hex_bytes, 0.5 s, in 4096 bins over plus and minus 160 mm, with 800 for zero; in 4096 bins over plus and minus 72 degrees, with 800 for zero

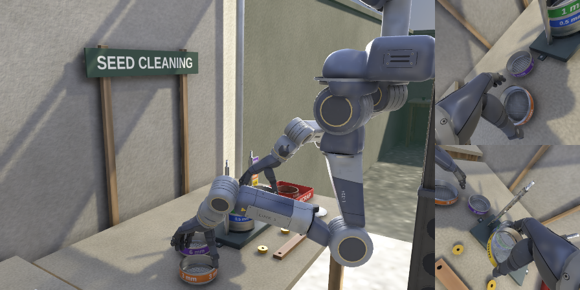R 134 409 1128, 0 100 0, -95 0 32, 96, tips 15 -9 124, 21 105 124, 4 102 125, -13 99 122, -28 105 101. L -49 501 910, 0 100 0, 64 0 -77, 96, tips 15 19 119, 21 -112 120, 4 -113 122, -13 -114 118, -28 -111 98. Base. Camera 561, 0 21 98, 100 0 0

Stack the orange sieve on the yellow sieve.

72CB3883080080181D21E8008008008008008008008008008008008008008008008047FE802800800800017800800800800800800800800800800800800800800800800800800
